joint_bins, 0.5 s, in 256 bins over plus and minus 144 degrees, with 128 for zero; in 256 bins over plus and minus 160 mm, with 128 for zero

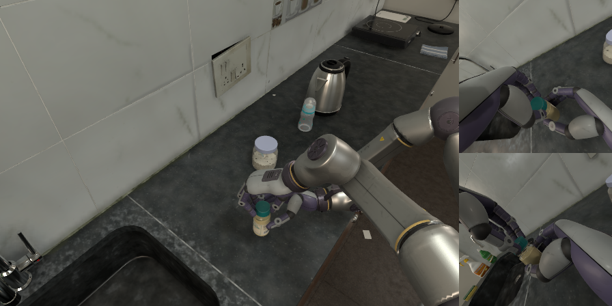R joints 21 30 121 121 53 -90, 538 -159 969, 37 90 -21, 93 -38 0, 35, tips 17 25 137, 25 77 138, 5 77 138, -14 74 134. L joints -50 50 75 -51 58 78, 542 -155 1024, -1 0 -100, -100 -8 1, 29, tips 20 -28 136, 24 -73 138, 5 -74 138, -13 -67 134. Camera 413 276 1618, 33 -65 -69, -89 -46 0

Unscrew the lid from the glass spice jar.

126 128 138 147 135 114 48 128 128 128 128 128 128 128 128 128 128 129 128 126 142 100 131 155 141 35 128 128 128 128 128 128 128 128 128 128 128 128
